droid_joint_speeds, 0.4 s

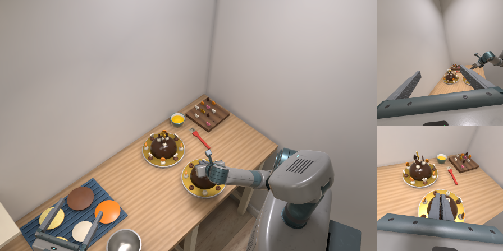R joints -4 28 -18 141 -22 -113 -113, 428 -404 1041, 44 -58 -69, -80 -60 0, 5. L joints 44 28 -14 86 -68 77 -59, 684 135 1337, 11 -99 -7, -99 -10 -8, 128. Torso joints 932. Base. Camera 207 482 2342, 21 -63 -75, -93 -37 5

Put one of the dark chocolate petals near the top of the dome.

[-0.01, 0.00, 0.01, -0.01, 0.00, 0.01, 0.00, 0.95, 0.00, 0.00, 0.00, 0.00, 0.00, 0.00, 0.00, 0.00, 0.000, 0.000, 0.000, 0.000]
